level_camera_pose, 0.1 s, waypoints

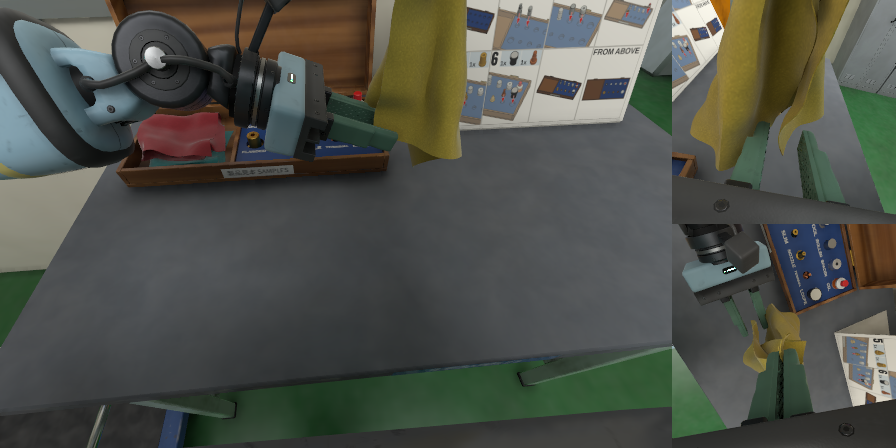R 50 7 289, -2 97 24, 2 -24 97, 3. L 50 188 274, 94 34 6, 6 -1 -100, 27. Base. Head -4 53. Camera 354, 0 80 60, 100 0 0
R512502322498597524502476597003 L513547318594534506506499400027 B500500500 E500500

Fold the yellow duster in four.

R512502322499597524503476597005 L514548318594535506506500400027
